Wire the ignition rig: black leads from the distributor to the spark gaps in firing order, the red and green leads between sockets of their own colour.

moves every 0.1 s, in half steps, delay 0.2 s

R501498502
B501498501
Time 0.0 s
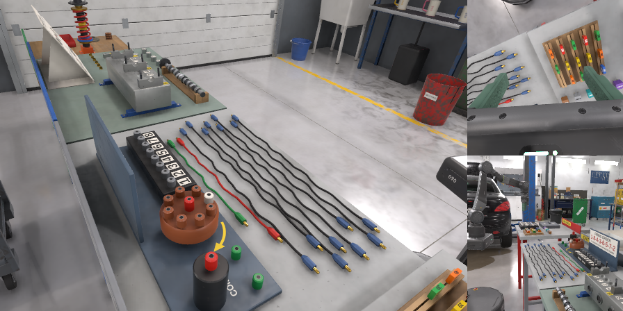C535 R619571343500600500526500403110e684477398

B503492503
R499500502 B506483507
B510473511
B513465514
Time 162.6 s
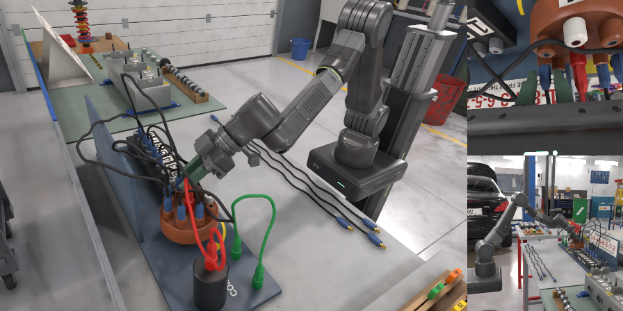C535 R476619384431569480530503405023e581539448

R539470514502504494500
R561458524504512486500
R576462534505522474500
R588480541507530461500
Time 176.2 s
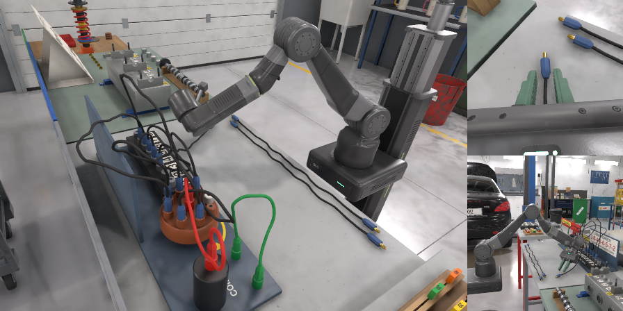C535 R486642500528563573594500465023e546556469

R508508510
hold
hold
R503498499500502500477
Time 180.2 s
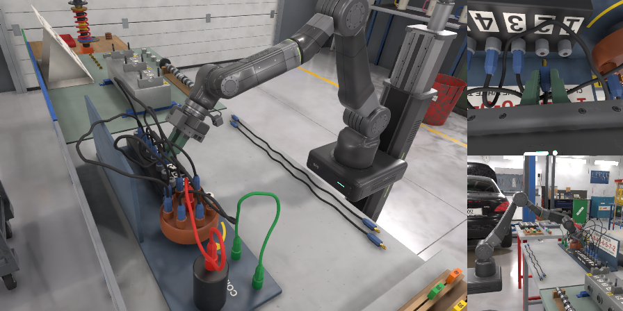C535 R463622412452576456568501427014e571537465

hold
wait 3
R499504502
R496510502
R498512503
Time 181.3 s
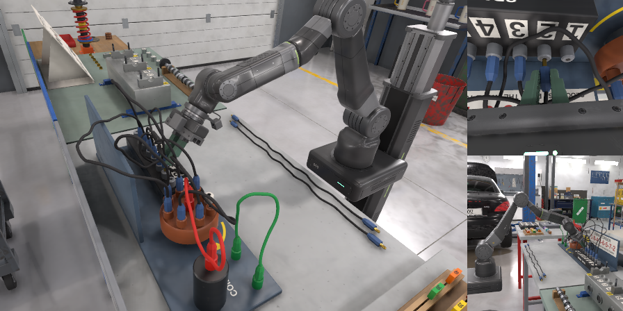C535 R462625412452576456568501427014e570538464

R500526500503500499500
R500532500504500498500
R500538500503500495500
R500544500504500493500
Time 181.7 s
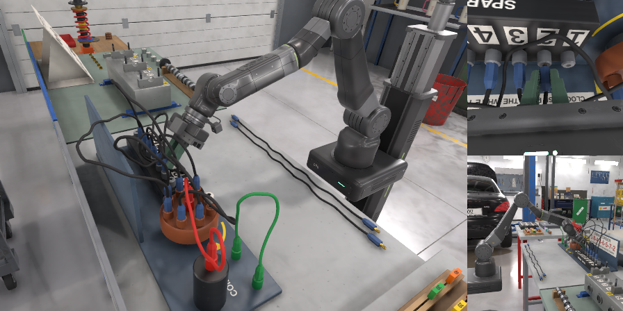C535 R463627412451575456568501427014e569538464

R500544500
R500544500
R500542500
R500532500
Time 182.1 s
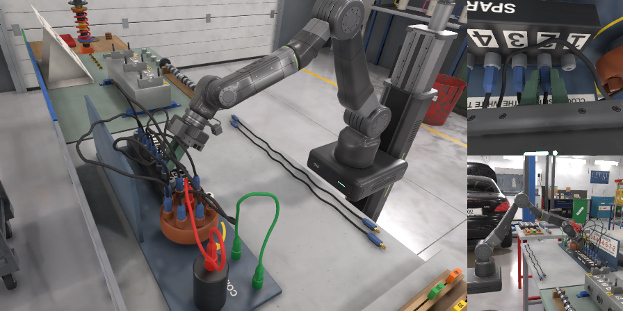C535 R462628412451575456568501427014e568539463

R499520502505500496500
R501508503
R501498503502500497500
R502494501501500498500
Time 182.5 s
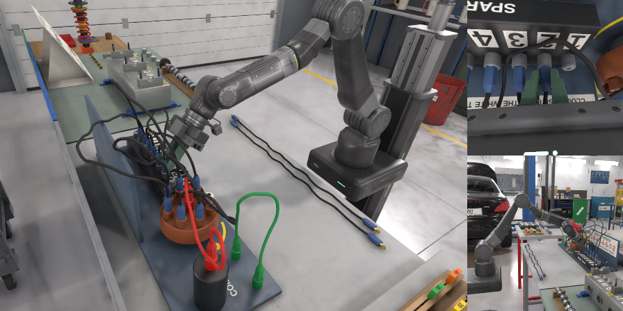C535 R462628412451575456568501427014e568539464

hold
hold
R501494503500500500510
R501494503500500500509
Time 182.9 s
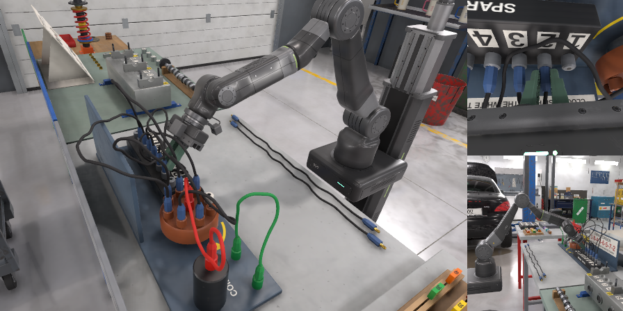C535 R462628412452576456568501427014e568539464

hold
hold
hold
hold
R507494504
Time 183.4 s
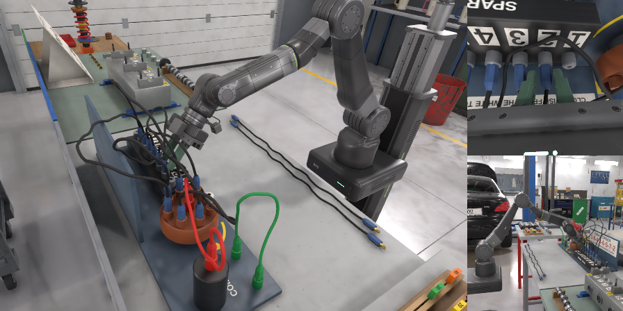C535 R462628412452576456568501427024e568538464

R513482509
R528464519504506498500
R552446527508514491500
R577440522512524482500
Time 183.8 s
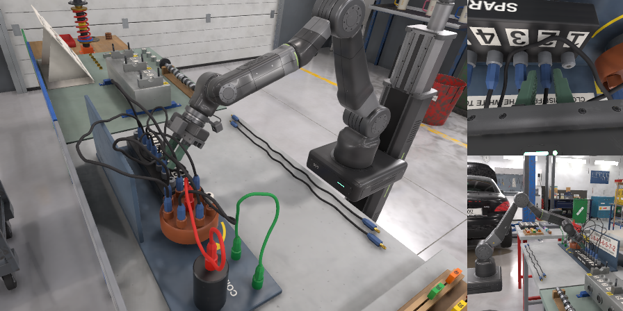C535 R463626413452576456568501427023e570537465

R594446510518536473500
R605462493520546466500
R614476480521550461500
R620488471519550457500
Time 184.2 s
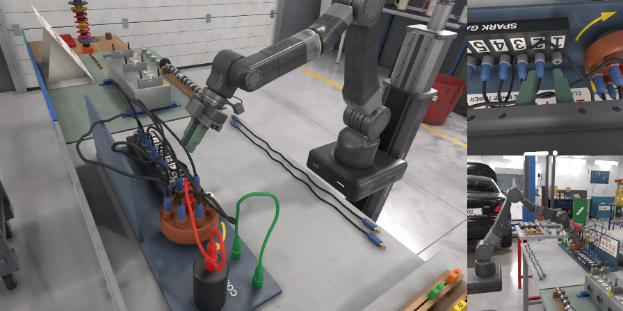C535 R478615417456585471555500416023e583529467

R623498466514550454500
R626506466509550453500
R629512468505550453500
R630518471500550452500
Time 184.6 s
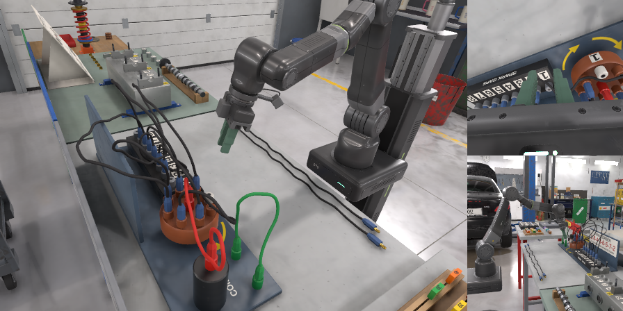C535 R502612411477597495521500402023e590528463

R629522472496550452500
R627526474490552453500
R627528474485552454500
R627528474482550455500
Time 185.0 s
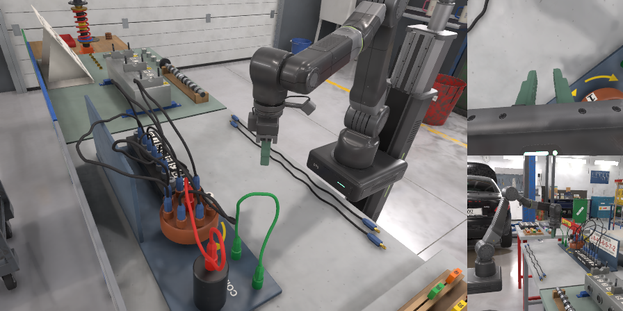C535 R529615405510600499484500401023e593528460

R624530472478550457500
R621532470474550459500
R618532470470550461500
R611532466468548465500
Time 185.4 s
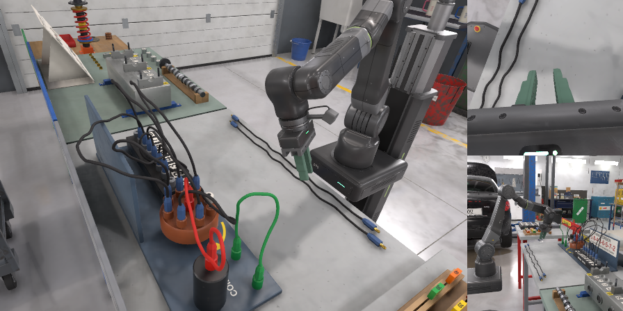C535 R556622399536591478448500414023e598525465

R599536460468544472500
R577536460476536479500
R550530468483524486500
R528520480490514493500
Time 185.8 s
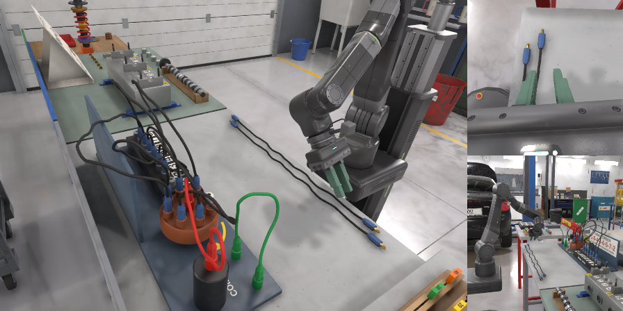C535 R579629392543572446422500437023e604522470

R511508491495506497500
hold
hold
hold
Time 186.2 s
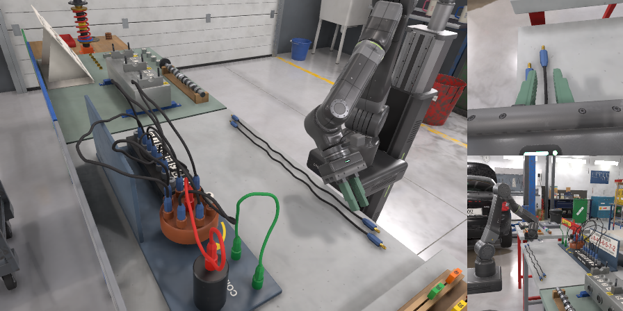C535 R586634387541565436415500447023e604522468

R508510491
R516522479
R526538464
R533546454
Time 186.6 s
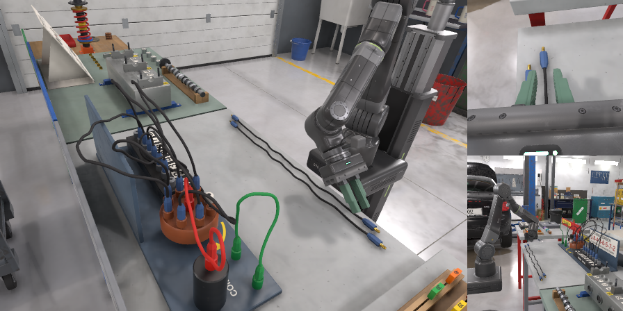C535 R587635386541565435415500447023e604523467

R533546454
R526536464
R517524478498500499500
R510514488
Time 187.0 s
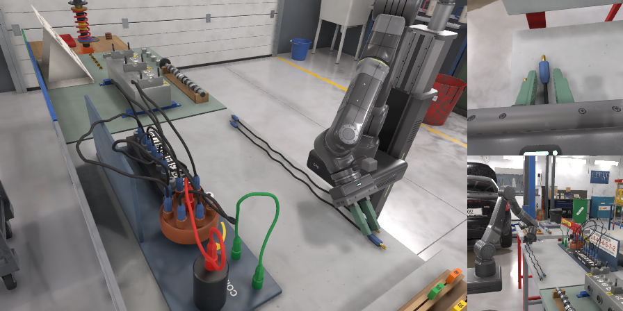C535 R593644376541565436415500447023e601527457

R505506496
hold
hold
R500498500500500500477
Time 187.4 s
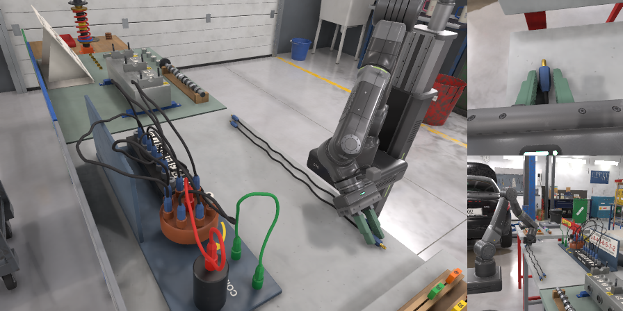C535 R595647374541564435415500447023e600529452

hold
hold
hold
hold
hold
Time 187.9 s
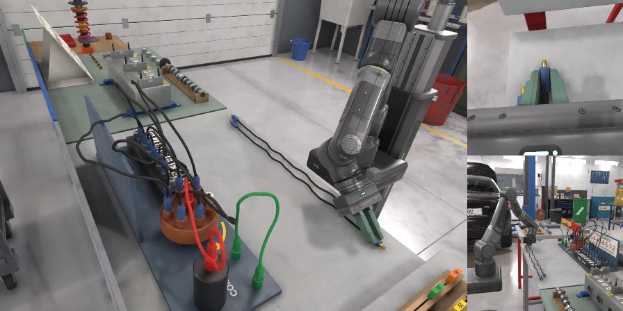C535 R595647373541564435415500447014e600529452

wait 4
R501498503
hold
hold
R498482503504494505500
R494462506509488508500
R478444507519478515500
R456436509528470523500
R428438510534464532500
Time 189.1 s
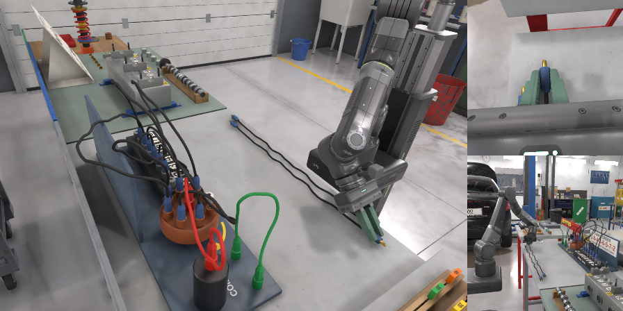C535 R594643374542567439418500443014e602527455

R407446510535460538500
R391456509535458542500
R384460509533458544500
R382464508528458545500
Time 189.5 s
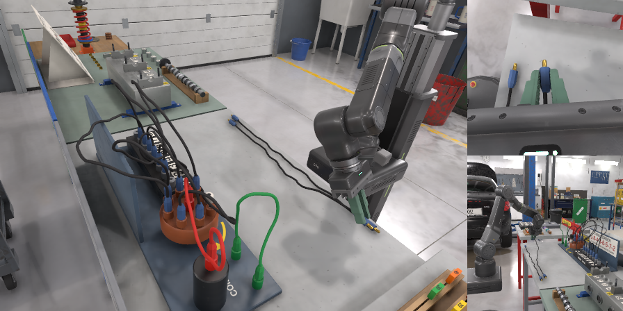C535 R580631376538587467435499424014e605526456

R380466507524458547500
R379466506519458551500
R378464503516458552500
R379464502512456554500
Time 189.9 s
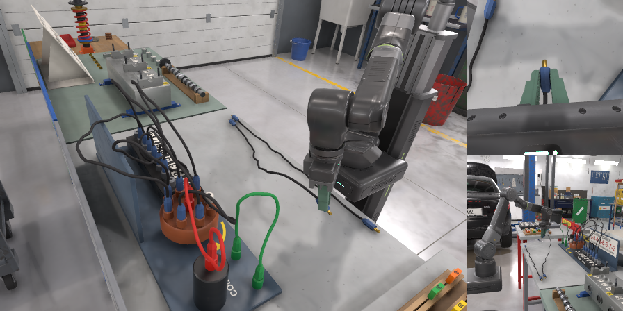C535 R555623377513599495461500408014e601531449

R377464498508456553500
R376464495504456553500
R376466492501456553500
R381470488496458553500
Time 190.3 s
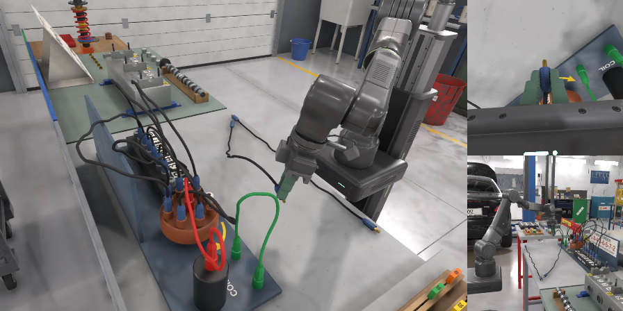C535 R529615377475597502492500400014e599533446

R390478482492462548500
R410498484493470536500
R435516486496480524500
R463522490498488513500
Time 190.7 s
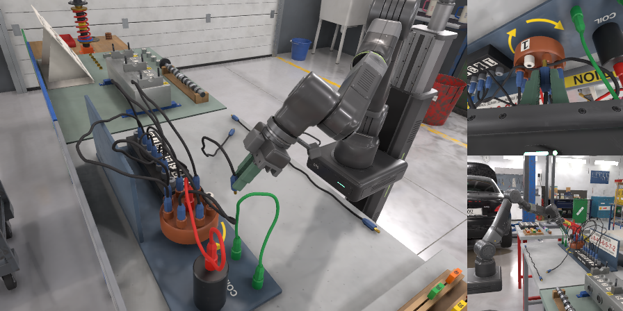C535 R504609374443582488521500402014e595533447

R485522497
R497512501
hold
hold
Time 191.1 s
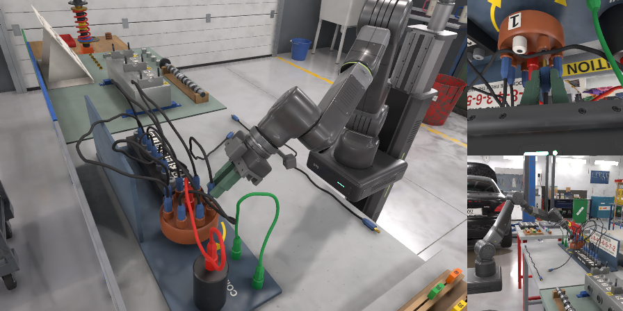C535 R494613371436574481530502405014e590536445

hold
hold
hold
R516500505
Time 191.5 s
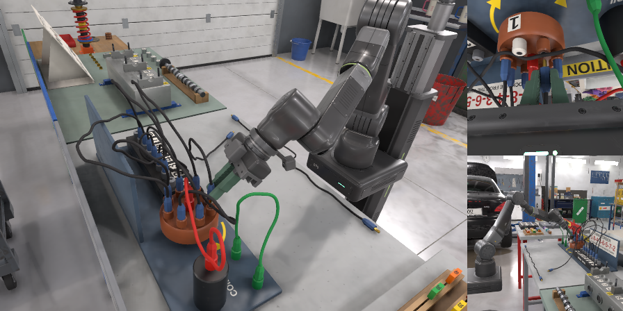C535 R494613371436574481530502405014e590536445

R527502506
R523506505
R508512503
R496510502501500498500
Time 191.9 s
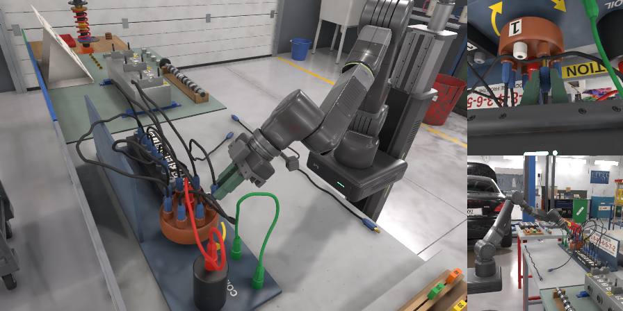C535 R497613372436574481530501405014e592535446

R493504503
R486500503
R480498501
R478498500
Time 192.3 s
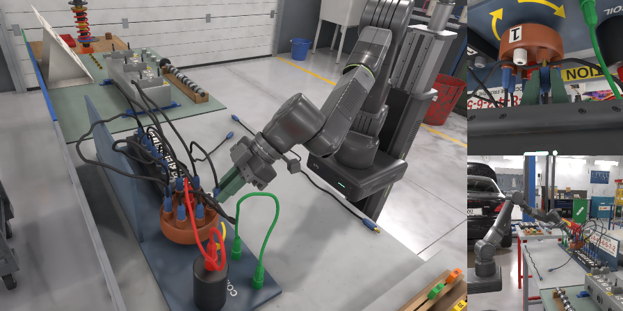C535 R497616372437575481530502405014e591536445

R478498500
R480498501
R483498501
R487498501
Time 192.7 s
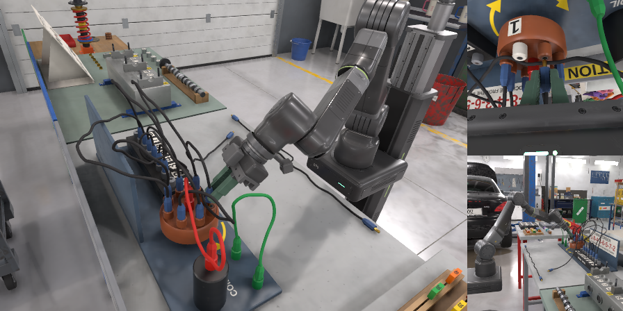C535 R493616371437575481530502405014e589537444

hold
hold
R506494502
R512488503
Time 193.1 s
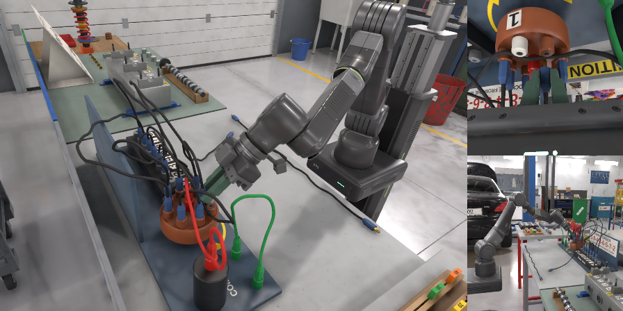C535 R490616371437575481530502405014e587538443

R519486503
R521488504
R519492503
R511496502
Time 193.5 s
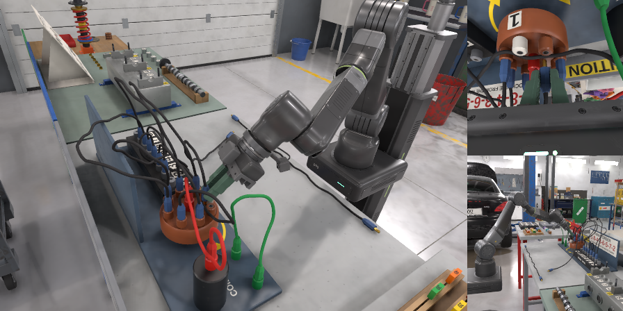C535 R492614371437575481530502405014e589537444

hold
hold
hold
hold
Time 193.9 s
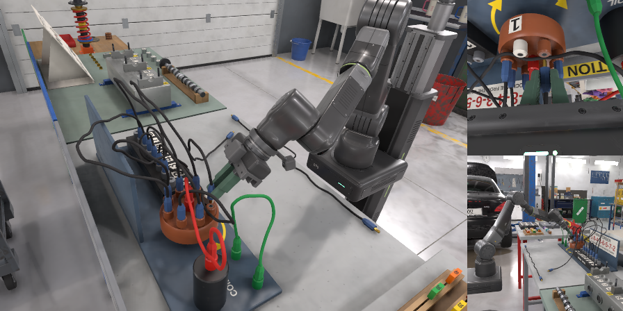C535 R495614372437575481530502405014e590536445

R502502501499500502500
R502508501
R502512501
R501512503
R501512503
R501514503
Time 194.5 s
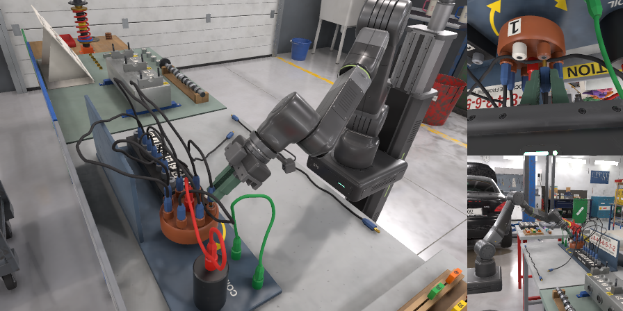C535 R495615371436574481530501405014e590537444

R502518501
R502526501499500497500
R499536502501500496500
R499538502502500494500
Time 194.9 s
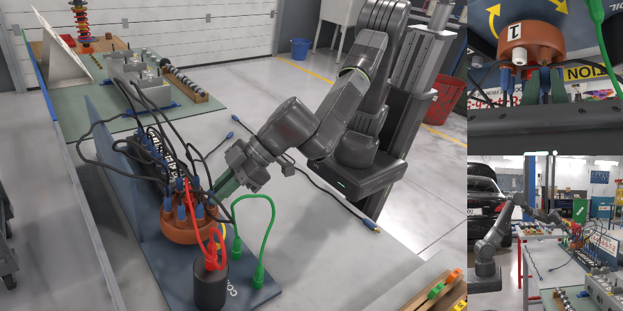C535 R495617371435574480530501405014e589537444

R499544502
R499550502
R499550502504500491500
R499542502
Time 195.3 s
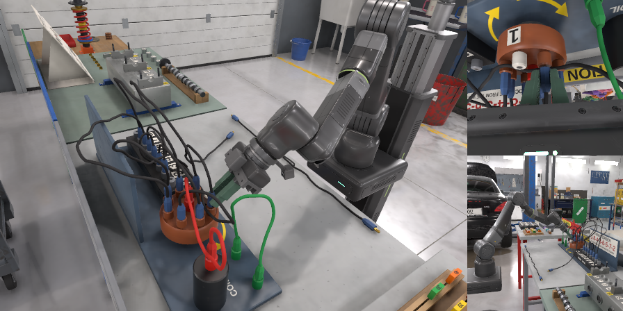C535 R495619372435573480531501405014e589538443

R499530502503502492500
R500518500503502495500
R502506501502500497500
R502496501501500498500
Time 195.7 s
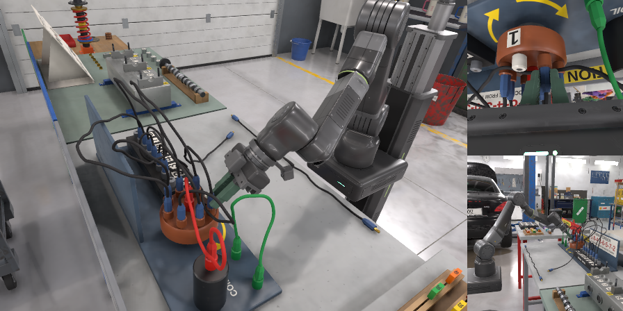C535 R495620372435574480531500405014e588538443

R502494501
hold
hold
R502494501499500502510
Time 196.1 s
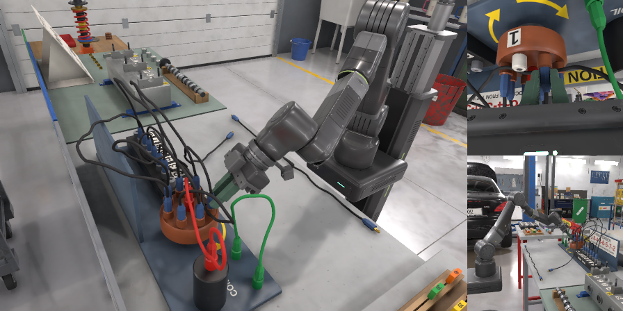C535 R495620371436574481530501405014e589538443

R502494501499500502509
hold
hold
R507494504
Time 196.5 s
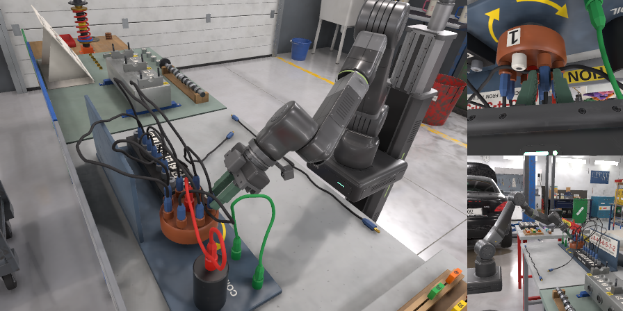C535 R495619371436574481530501405024e589538443

R514484507
R532470517502496494500
R556460532504492486500
R569468555509488475500
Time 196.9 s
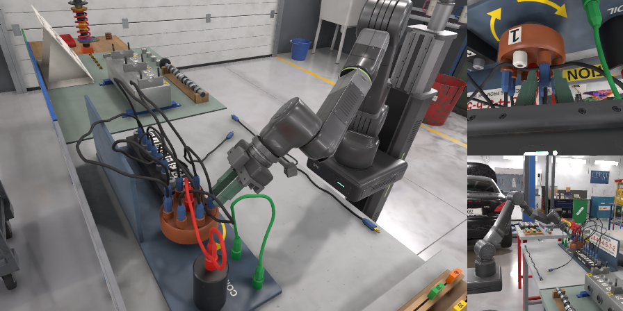C535 R497617372436574481530501405023e590536445

R571496578516482461500
R558526598523476451500
R539546612525472447500
R517550624528470447500
